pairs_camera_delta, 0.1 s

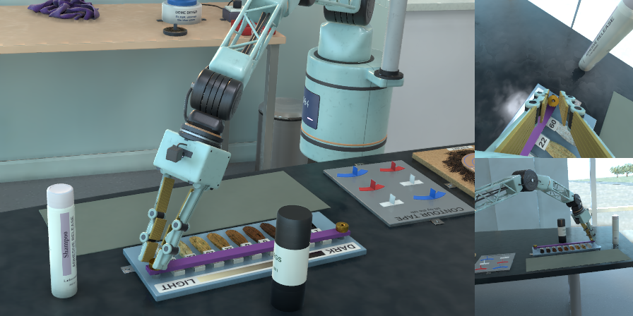R -161 191 1521, -36 93 2, -77 -30 56, 26. Camera 839, 5 -92 -39

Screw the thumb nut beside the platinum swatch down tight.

position x=+0 y=+0 z=+0 rotation rx=-1.8 ry=+10.5 rz=+3.4 grip=-6
